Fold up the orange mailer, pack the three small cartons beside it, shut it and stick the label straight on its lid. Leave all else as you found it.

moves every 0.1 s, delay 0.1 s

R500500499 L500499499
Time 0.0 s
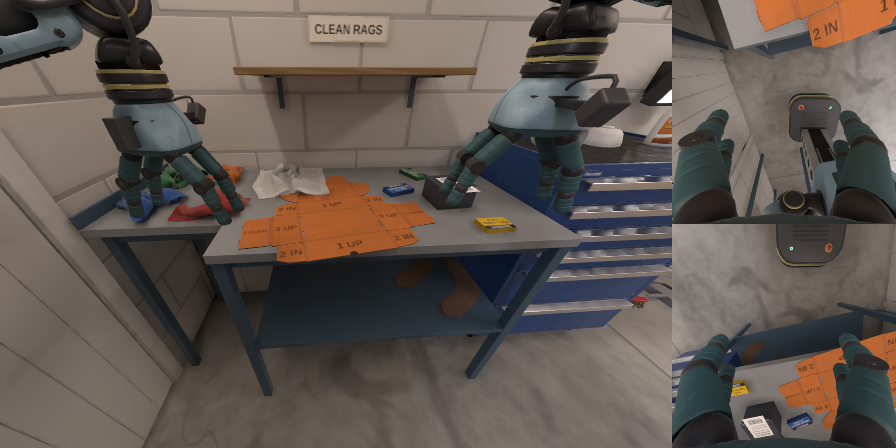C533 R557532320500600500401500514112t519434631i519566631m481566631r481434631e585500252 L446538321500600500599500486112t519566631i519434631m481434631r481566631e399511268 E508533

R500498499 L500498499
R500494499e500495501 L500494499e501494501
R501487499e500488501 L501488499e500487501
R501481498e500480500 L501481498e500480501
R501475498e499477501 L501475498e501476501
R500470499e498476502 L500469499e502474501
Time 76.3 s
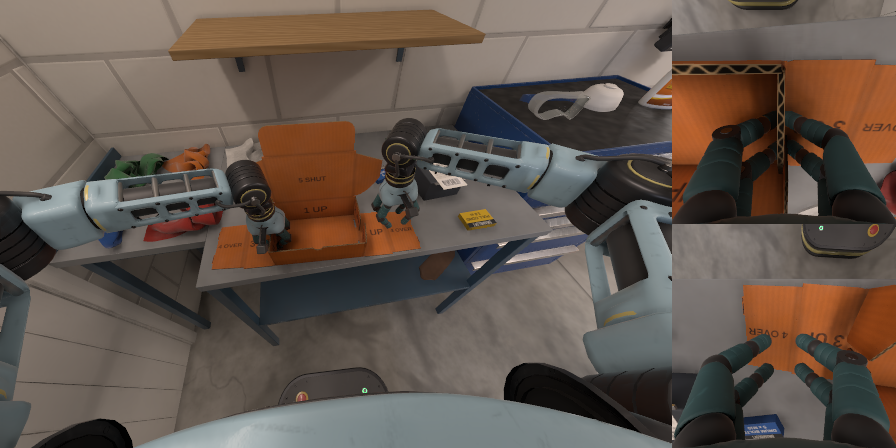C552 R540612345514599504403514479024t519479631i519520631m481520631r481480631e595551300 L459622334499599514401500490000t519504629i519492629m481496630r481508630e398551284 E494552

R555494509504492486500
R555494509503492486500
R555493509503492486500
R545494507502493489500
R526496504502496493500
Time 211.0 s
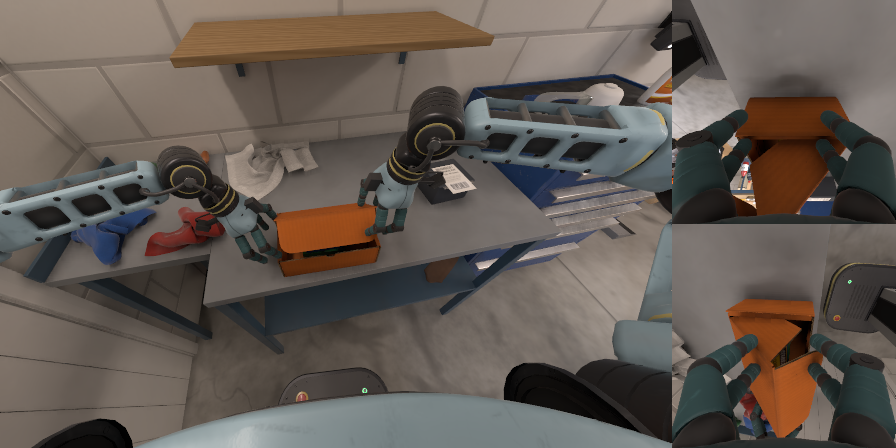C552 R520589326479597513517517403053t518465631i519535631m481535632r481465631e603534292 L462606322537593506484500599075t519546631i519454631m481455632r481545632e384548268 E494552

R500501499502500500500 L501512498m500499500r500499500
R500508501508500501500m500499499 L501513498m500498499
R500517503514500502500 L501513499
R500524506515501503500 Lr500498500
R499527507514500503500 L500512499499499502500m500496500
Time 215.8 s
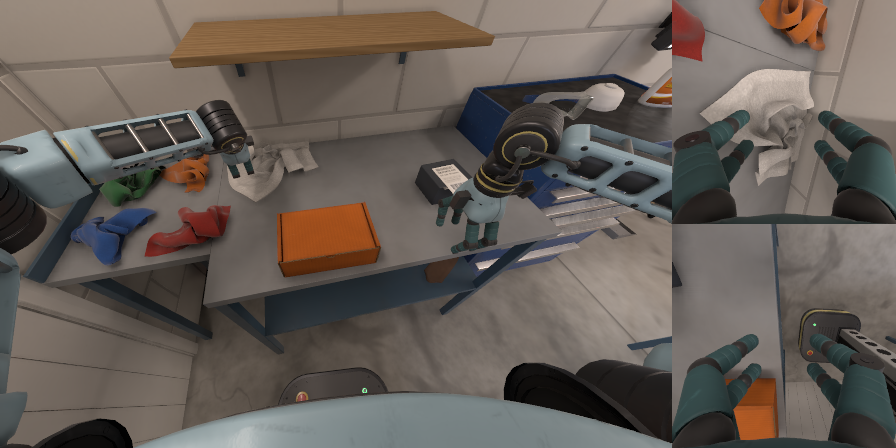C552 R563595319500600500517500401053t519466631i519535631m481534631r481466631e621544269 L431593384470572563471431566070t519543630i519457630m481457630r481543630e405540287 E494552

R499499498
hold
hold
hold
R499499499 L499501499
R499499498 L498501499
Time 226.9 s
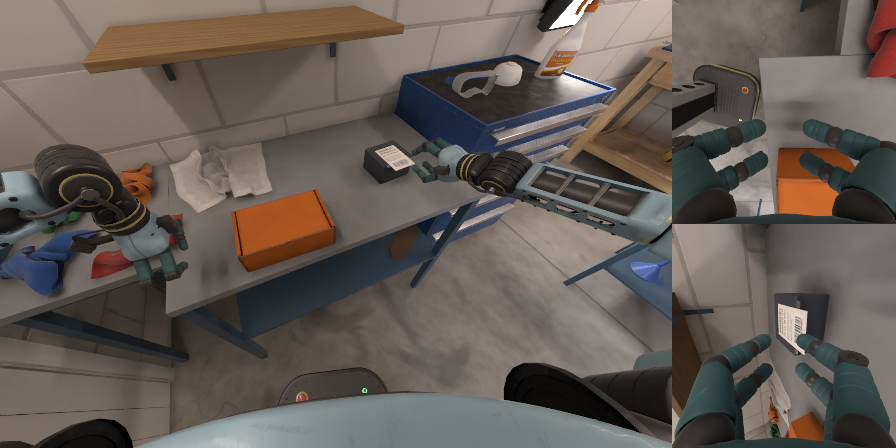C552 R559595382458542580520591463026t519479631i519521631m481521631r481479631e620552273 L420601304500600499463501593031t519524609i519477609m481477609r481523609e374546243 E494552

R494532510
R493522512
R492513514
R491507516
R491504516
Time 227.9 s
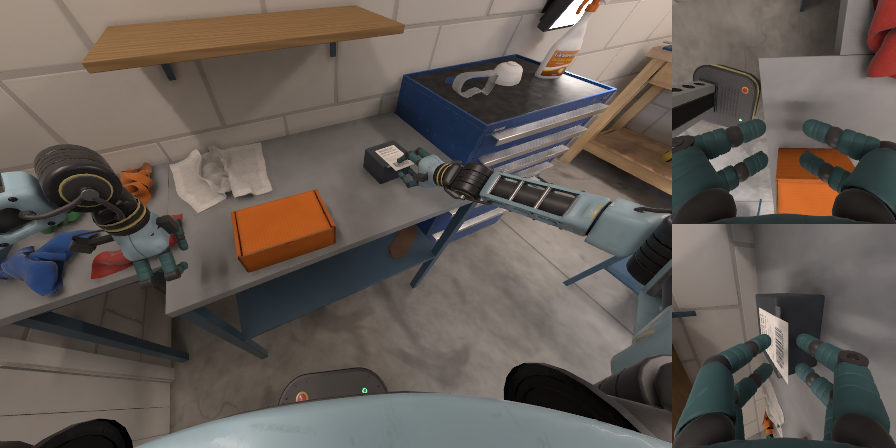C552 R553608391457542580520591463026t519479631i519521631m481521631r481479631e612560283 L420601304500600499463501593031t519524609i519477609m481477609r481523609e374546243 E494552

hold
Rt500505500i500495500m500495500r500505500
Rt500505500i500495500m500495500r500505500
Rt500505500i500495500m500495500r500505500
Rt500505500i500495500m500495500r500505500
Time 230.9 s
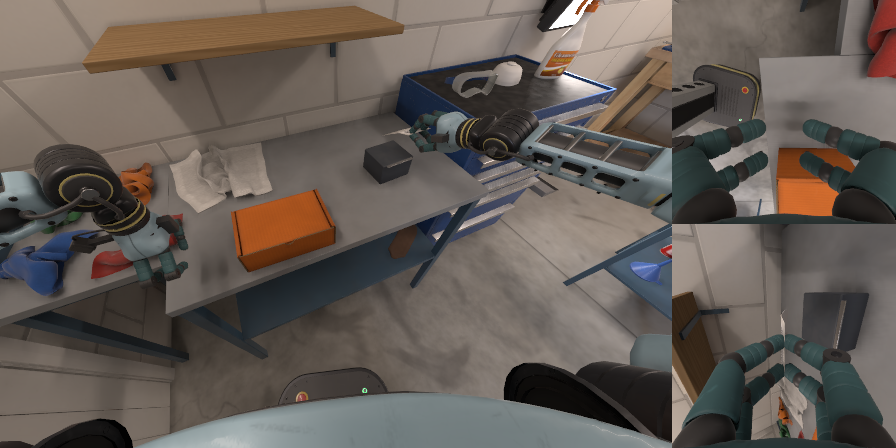C552 R554578389458542580520591463000t519495630i519505630m481505630r481495630e616544279 L420601304500600499463501593031t519524609i519477609m481477609r481523609e374546243 E494552

hold
R481502485 L505497517
R462503473500501500500e500504501 L509495536
R449504466500502500500e497507506 L512494550
R447503466e494507510 L513494553
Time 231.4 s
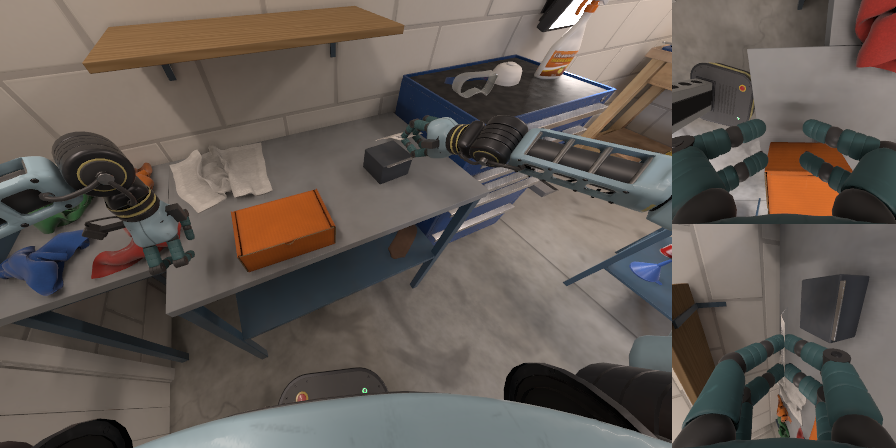C552 R546579383458543580520590462000t519495630i519505630m481505630r481495630e616545279 L421600312500600499463501593031t519524609i519477609m481477609r481523609e375544249 E494552

R447503465501502501500e492506513 L514493553
R447502464e487504518 L514493552
R447503463501502500500e482502523 L514492552502501500500
R447503463500502500500 L513493549
R447504464 L509495534
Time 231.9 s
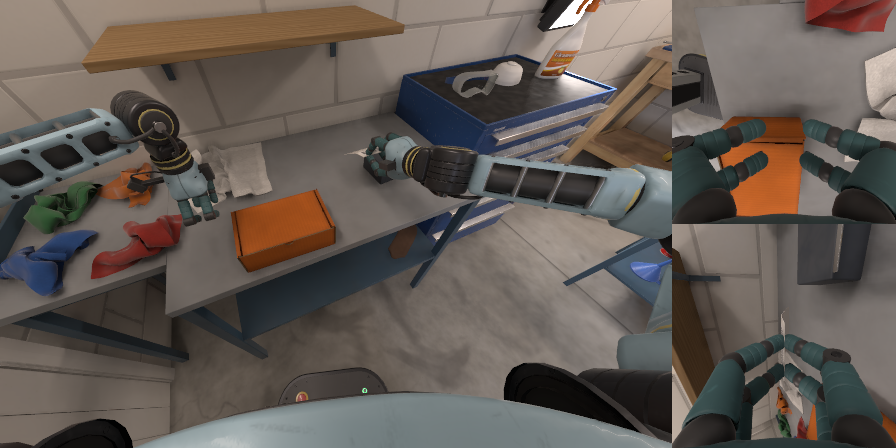C552 R522581367461542582518591462000t519495630i519505630m481505630r481495630e611547285 L427596336500600498463502593031t519524609i519477609m481477609r481523609e386540270 E494552

R447503464500501500500
R446503463500501500500 L501499503
R446503463500502500500e453503534
R446504464e448503532
R447505465500502500500e443503529
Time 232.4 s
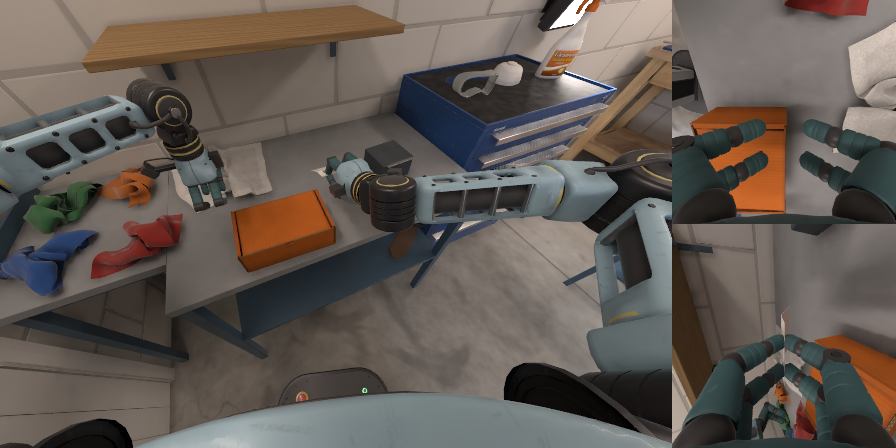C552 R498583351464542583517591462000t519495630i519505630m481505630r481495630e596549299 L429596343500600500463500593031t519524609i519477609m481477609r481523609e392540276 E494552

R447507467e440506524
R446508469500502500500e434510519
R447511471e433504513
R452514473500501500500e437492507 L504499500e501500500
R471517476e455485502 L520501507e513498512
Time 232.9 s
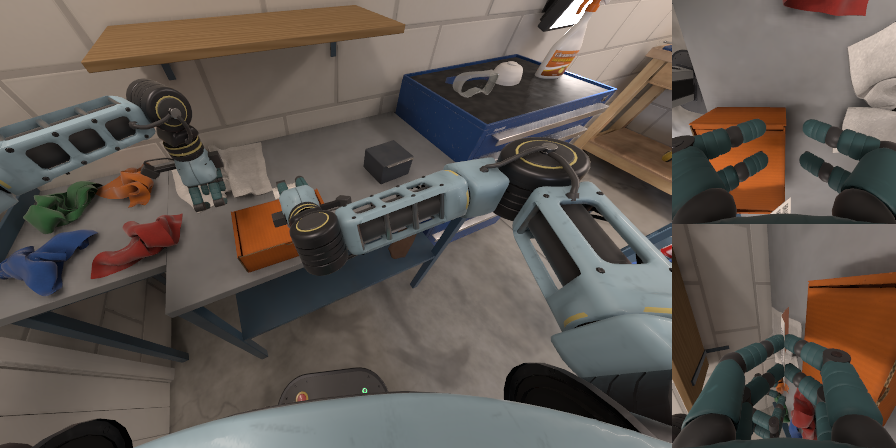C552 R474587337466542584516591461000t519495630i519505630m481505630r481495630e568551310 L429596343500600500463500593031t519524609i519477609m481477609r481523609e392540276 E494552

R490519479e474486500 L538503514
R503520484e486487499 L552505519
R507518488e491490499 L557506520
R505517491e489489498 L556507520
R503516492e489489498 L551510518
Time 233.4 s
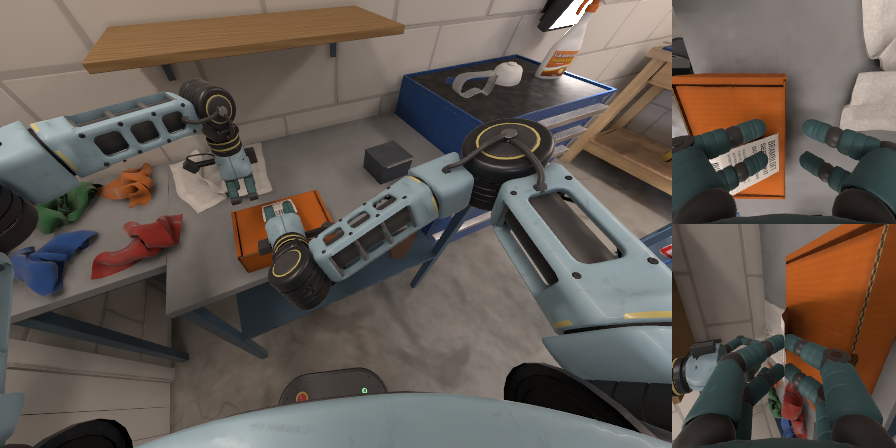C552 R469595329466542584516591461000t519495630i519505630m481505630r481495630e554545310 L447598350500600499464501593031t519524609i519477609m481477609r481523609e403539285 E494552

R502516493e486490497 L536518512
R503516494e489496498 L520526506
R502511496 L507527502
L502524500
L501518499
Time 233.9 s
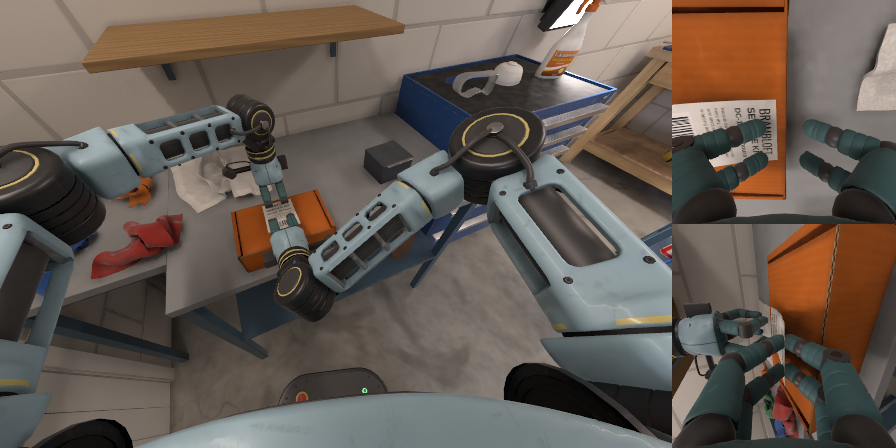C552 R470602327466542584516591461000t519495630i519505630m481505630r481495630e549542309 L459608355500600499463501593031t519524609i519477609m481477609r481523609e416544292 E494552

L501515498
L500511499
hold
L499509501i500497504m500497504
Li500497505m500496505
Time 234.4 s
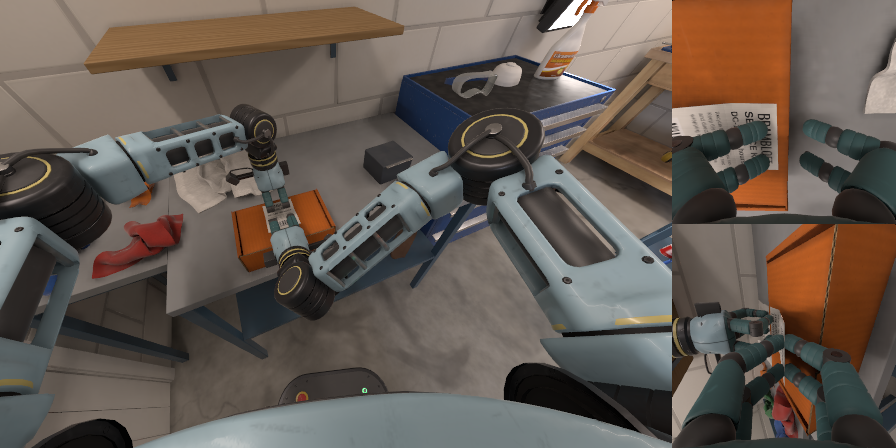C552 R470602328466542584516591461000t519495630i519505630m481505630r481495630e549543310 L459611355501600499464501593029t519524609i519478606m481479606r481523609e416546294 E494552

Li500497506
Li500496506m500496506
Li500496507m500495507
R500500500 Li500495507
Li500495508m500494507
Lm500494507
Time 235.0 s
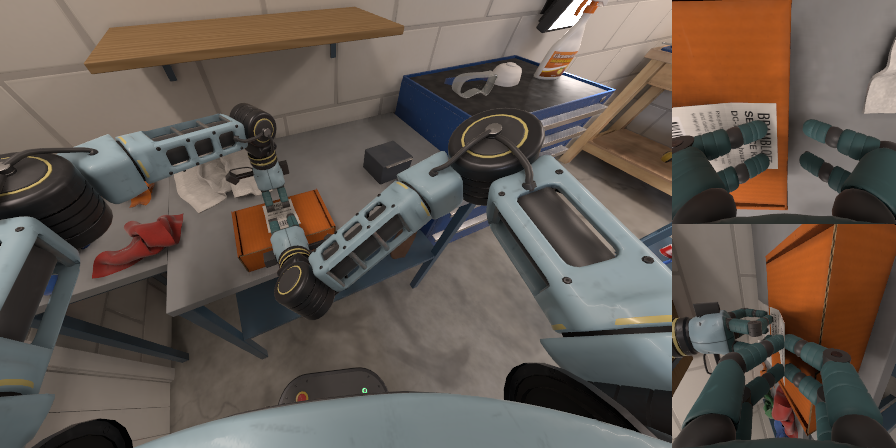C552 R470602328466542584516591461000t519495630i519505630m481505630r481495630e549543311 L459610355501600499463501593030t519524609i519478607m481478607r481523609e416546294 E494552

Li500494508m500493507
R500500501 Lm500493507
Li500493508m500492507
Rt500517489m500474482 Li500493507
Rt500516491i500474482r500524484 Li500492507
Rt500514491i500476483m500476483r500523485 Lm500491507
Rt500506496i500489493m500489493r500510493 Li500492507
Rt500497500i500503500m500503500r500497500
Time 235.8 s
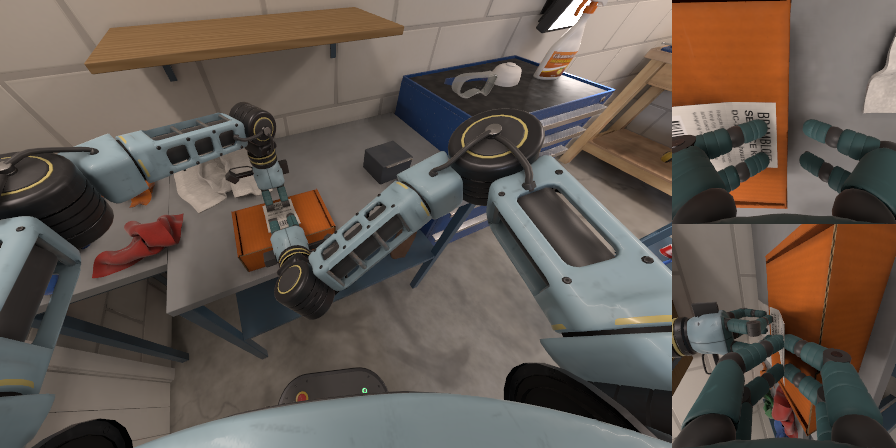C552 R470603328466542584516591461000t519495629i519505630m481505630r481494630e549543311 L459610356501600499464501593030t519524609i519478608m481478609r481523609e416546294 E494552

Rt500495500i500506500m500506500r500495500 Li500491508m500490507
Rt500493501i500508501m500507501r500493501
Rt500492501i500510501m500509501r500492501 Li500491507
Ri500509502m500509502 Li500491507m500490506
R500501501495500498500i500509502m500508502
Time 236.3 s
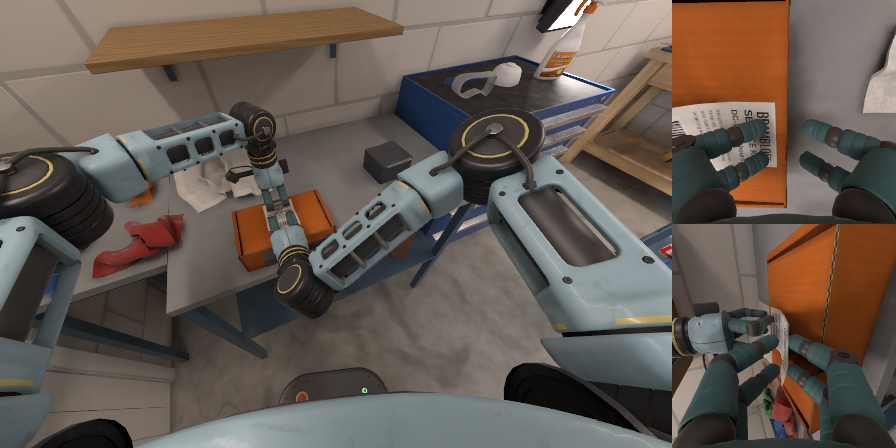C552 R470602328466542584516591461009t519486630i519511629m481511630r481486630e549543311 L459610356501600499463502593030t519524609i519477609m481477609r481523609e416546294 E494552

R500499501488501496500t500499501m500508502 Li500491507m500490506
R499498503482501493500i500508502
R499497504480500492500i500506502 Li500491507m500489506
R498497505479500492500m500500501
R498497505479500492500i500500501m500498500 Li500490507
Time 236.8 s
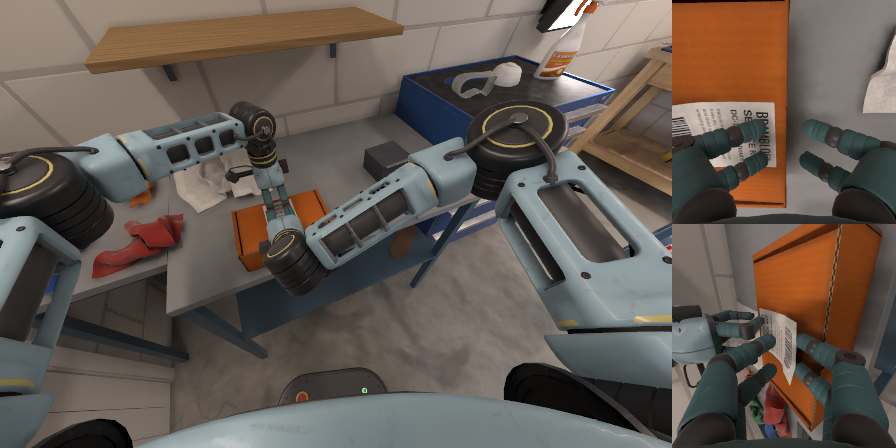C552 R470602329472562573523578442019t519484631i519519632m481519632r481484631e552540311 L459610356501600499463502593031t519524609i519477609m481477609r481523609e416546294 E494552

R498499505479500492500t500501500i500498500m500497499r500501500
R498500505479499493500i500497500m500497499e500495499
R498500505479499493500i500497500e500499500
R498501505479500493500i500496499e496502500
R499501504483500494500
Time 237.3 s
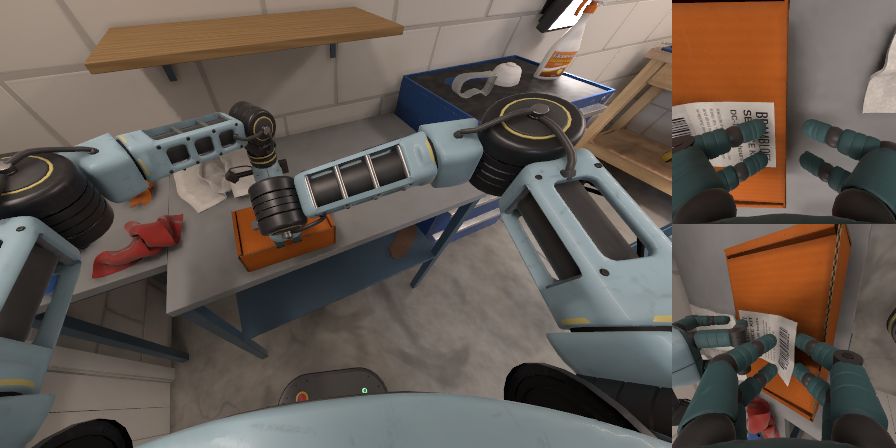C552 R469602330481586548532552421016t519485631i519517632m481515631r481485631e554538310 L459610356501600499463502593031t519524609i519477609m481477609r481523609e416546294 E494552

hold
hold
hold
hold
hold
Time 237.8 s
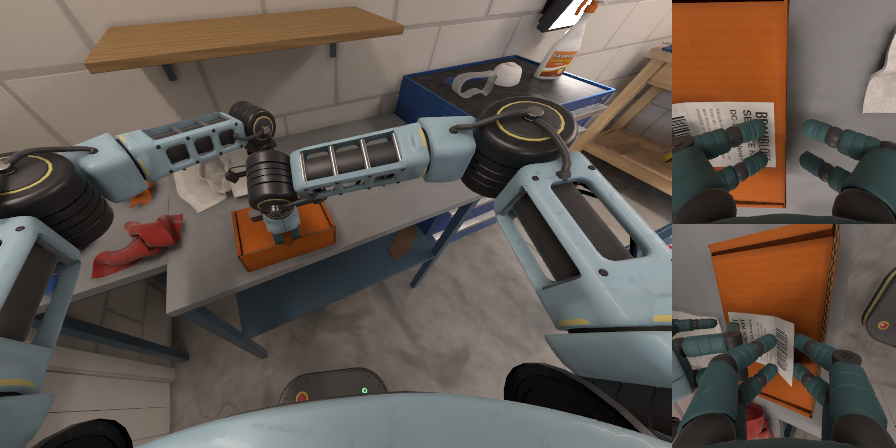C552 R469602330485591538534541415014t519485631i519515631m481515631r481485631e553539310 L459610356501600499463502593031t519524609i519476609m481476609r481523609e416546294 E494552

R500501501
R501501502
hold
hold
hold
R502501496499500499500
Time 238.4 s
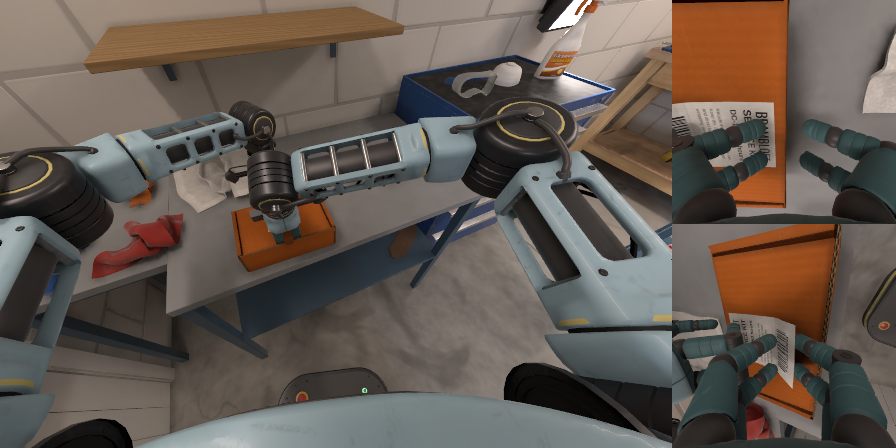C552 R469602331484591538534541415014t519485631i519515631m481515631r481485631e553539310 L459610356501600499463502593031t519524609i519476609m481476609r481523609e416546294 E494552

R504501491497500498500
R507500487496500498500
R510498485496500498500
R519495488495500498500
R528491494495500498500t500499500i500501500m500501500r500499500 Li500491507
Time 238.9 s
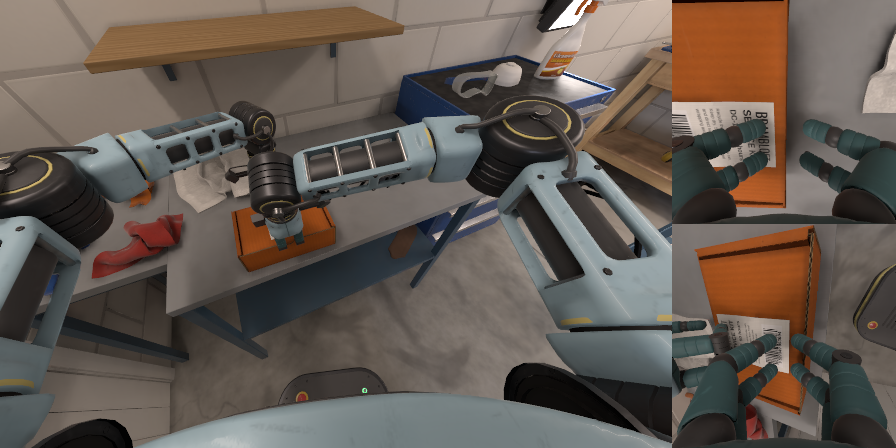C552 R472602326487593534535537414014t519485631i519515631m481515631r481485631e554539310 L459610356501600499463502593031t519524609i519476609m481476609r481523609e416546294 E494552

R539487506495500498500
R546485516495500498500t500495500i500505500m500505500r500495500
R549486523494500498500
R547488525494500497500t500495500i500505500m500505500r500495500 L500510499
R542491527495501497500t500494500i500506500m500506500r500494500 L500499499
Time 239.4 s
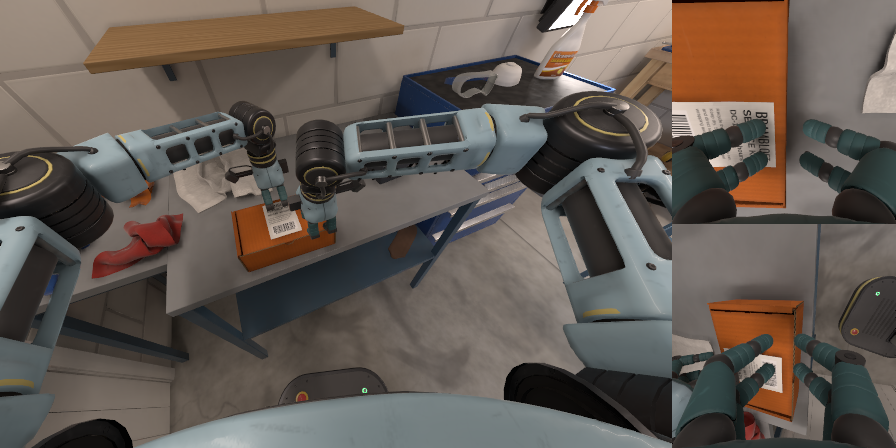C552 R491596330489596526536529411022t519481631i519519631m481519631r481481631e570537309 L459610356501600499463502593031t519524609i519476609m481476609r481523609e416546294 E494552

R538493528495501497500t500495500i500506500m500506500r500494500 L501489496
R536494528495500498500t500493500i500507500m500507500r500493500 L505488484m500491504
R536494526496500498500 L510491471i500497502m500499500
R536495525496500498500t500493500i500507500m500507500r500493500 L514495462i500505496m500505496
R535496526496500498500 L514500462i500507494m500507495
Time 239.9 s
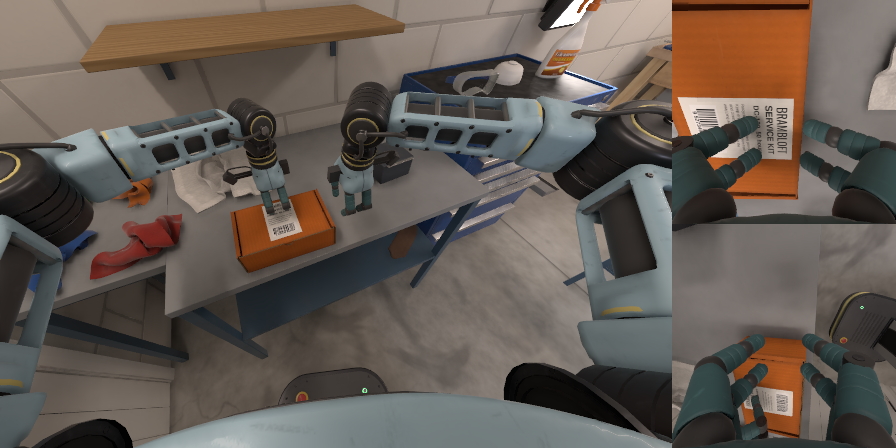C552 R508593342492598519536520409039t519472631i519527631m481527631r481473631e583538304 L462606348500600500463500593039t519524609i519469615m481470614r481523609e413543291 E494552

R535497528496500498500t500496500i500505500m500505500r500495500e509499496 L510510474i500507495
R533497526496500498500 L504518487i500504497
R522498518 L501516496i500502498
R510498508 L500507498
R502500501 L500496498
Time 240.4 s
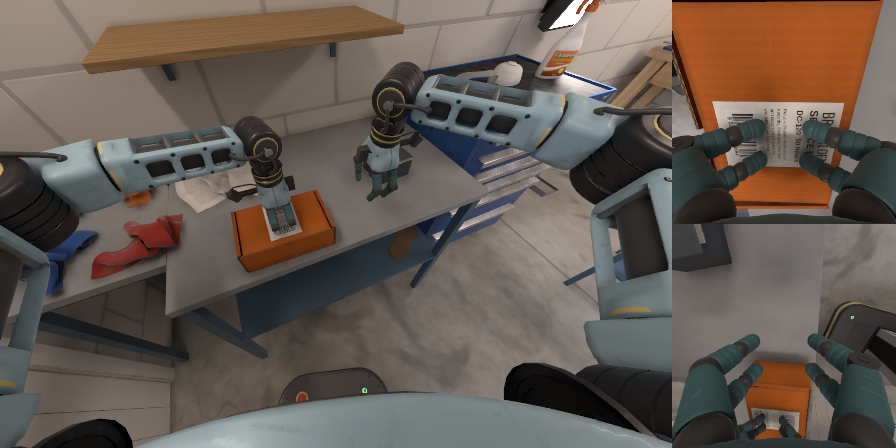C552 R521592353494599513537514408049t519467631i519533631m481533631r481467631e588538303 L465610341500600501463499593031t519523608i519476609m481476609r481523608e409544289 E494552

L500488497t500500501
L503487491
L505493485
L505507486
L502516492
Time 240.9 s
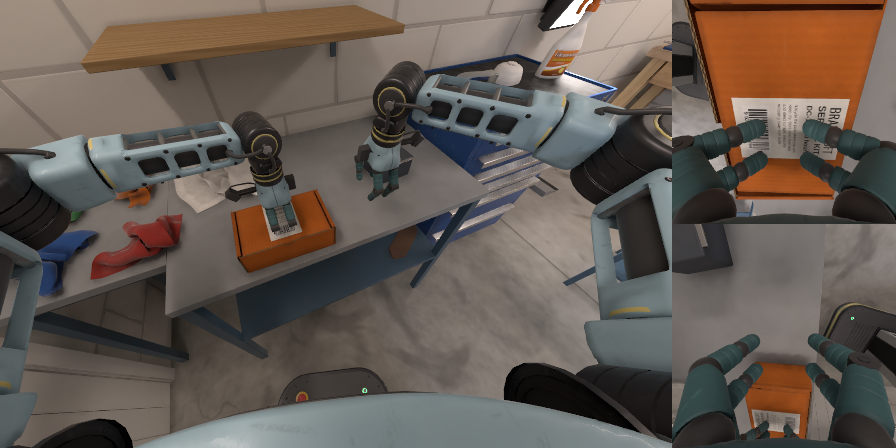C552 R522592353495599513537514408049t519467631i519533631m481533631r481467631e588538302 L466607337500600500463500593031t519524609i519476609m481476609r481524609e408542289 E494552

L500515497500500500500
L500507499
L500496499
L500488497
L502487492
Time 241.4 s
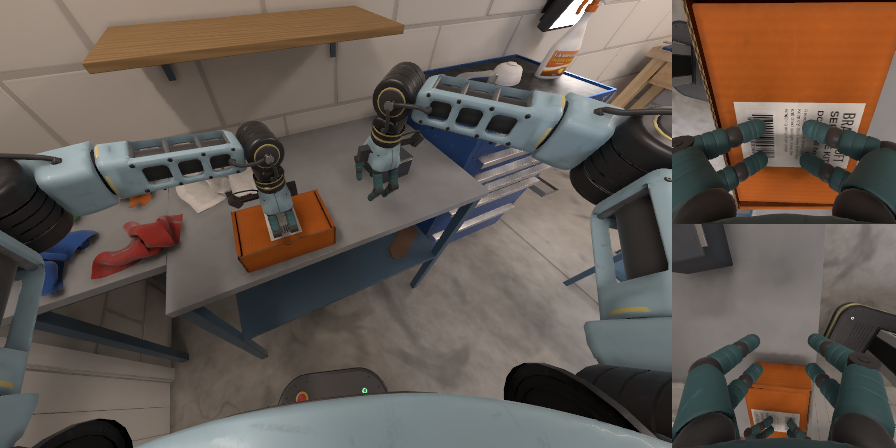C552 R522592353495599513537514408049t519467631i519533631m481533631r481467631e588538303 L466610337500600500463500593031t519523609i519476609m481476609r481523609e408543289 E494552

L505493486
L505506487
L502516493
L500515497
L500507499
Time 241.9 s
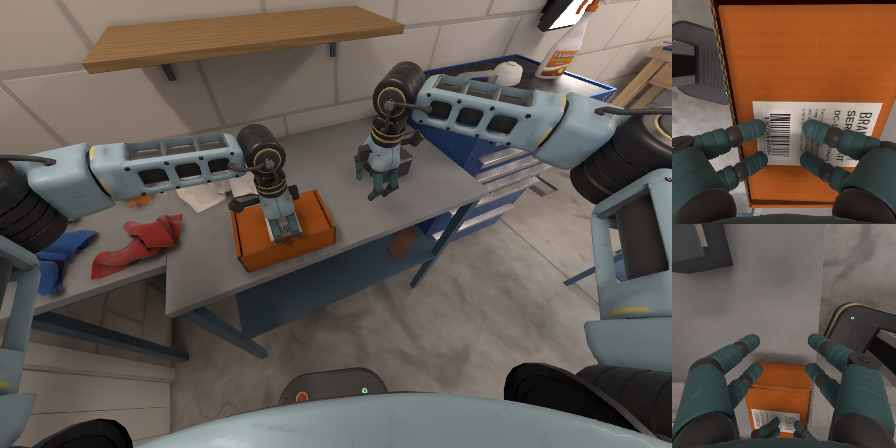C552 R522592353495599513537514408049t519467631i519533631m481533631r481467631e588538303 L468610333500600500463500593031t519523609i519476609m481476609r481523609e407543288 E494552

L500496498
L498485498t500504503i500497502m500497502r500504503
L488472496t500504503r500504503
L476466492i500497502m500497502e481483485
L460472486t500504503i500496503m500496503r500504503
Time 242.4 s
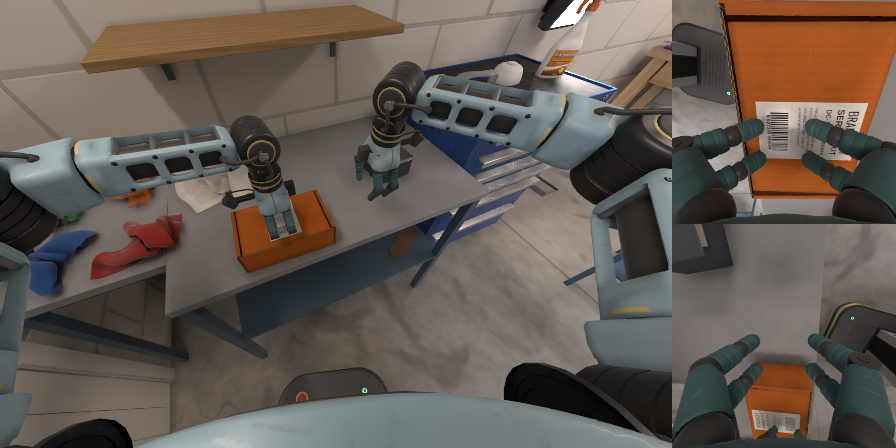C552 R522592353495599513537514408049t519467631i519533631m481533631r481467631e588538302 L465604332500600500463500593036t519526611i519474610m481474611r481526611e405542287 E494552

L448481482t500505504i500493505m500493505r500506505
L440488481t500508506i500491507m500491506r500508506
L438490481t500507505i500491506m500491506r500508506
L438489482t500508509i500491509m500491509r500509509
L438488482t500505506
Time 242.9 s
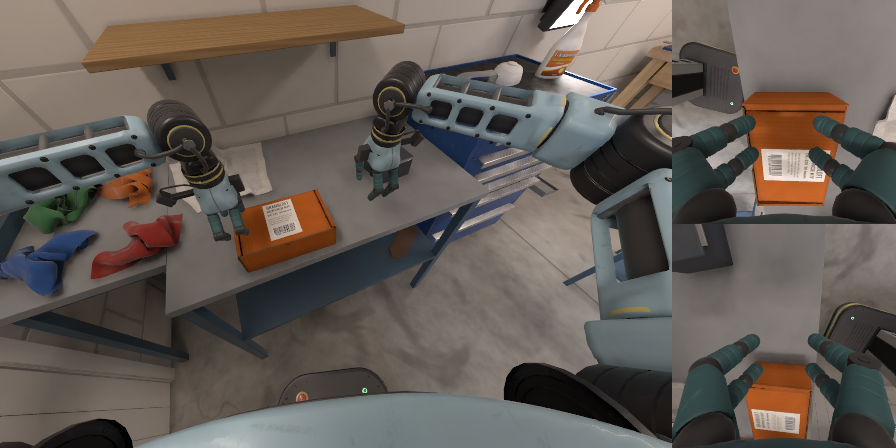C552 R522592353495599513537514408049t519467631i519533631m481533631r481467631e588538303 L442596325501600501463500593055t519536618i519464618m481464618r481535618e389539272 E494552

R501499499 L438487482t500504506i500496506m500496506r500505506
L441487483r500502503
L460490488i500499502
L481495494
hold
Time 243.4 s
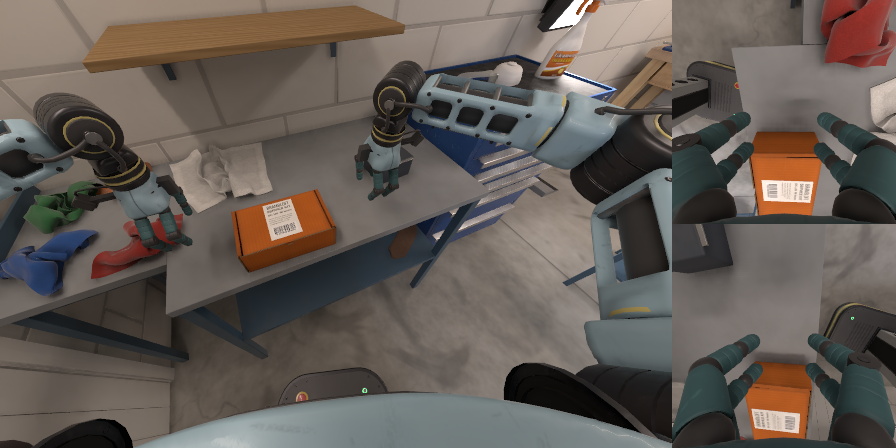C552 R522591353495599513537514408049t519467631i519533631m481533631r481467631e588538303 L418591318501600501463500593066t519541626i519459625m481459625r481541625e378541254 E494552

hold
hold
L500499498
hold
R500499498
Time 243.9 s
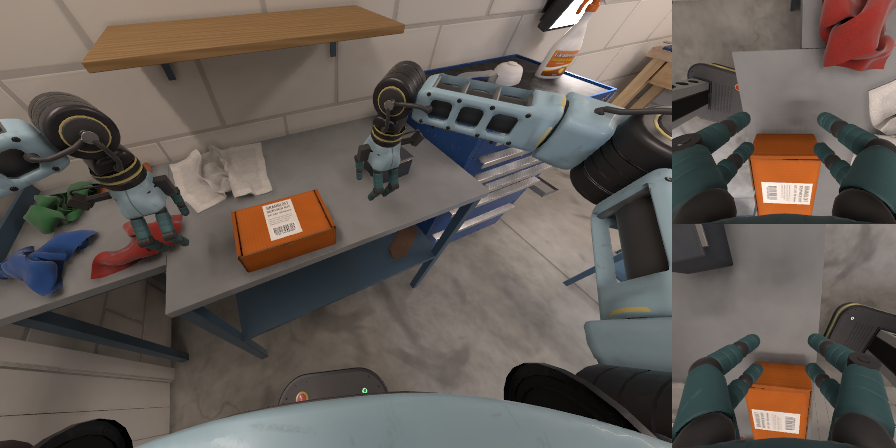C552 R522591353495599513537514408049t519467631i519533631m481533631r481467631e588538303 L417591318500600500463500593066t519541626i519459625m481459625r481541625e377542253 E494552

R500499497
hold
R501499498
hold
hold
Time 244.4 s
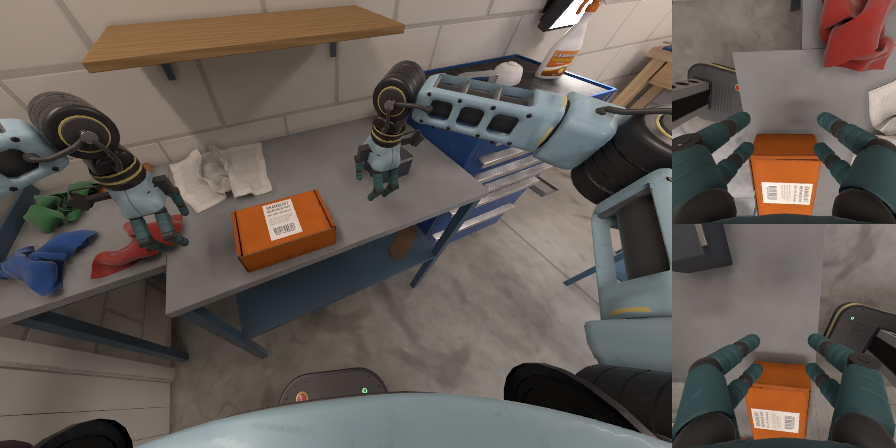C552 R522591353495599513537514408049t519467631i519533631m481533631r481467631e588538303 L417591318500600500463500593066t519541626i519459625m481459625r481541625e377542253 E494552

hold
hold
hold
hold
hold
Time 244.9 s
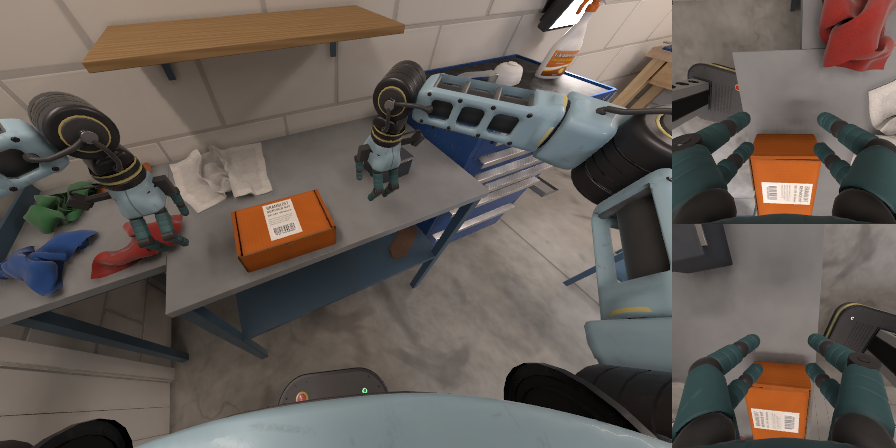C552 R522591353495599513537514408049t519467631i519533631m481533631r481467631e588538303 L417591318500600500463500593066t519541626i519459625m481459625r481541625e377542253 E494552

done
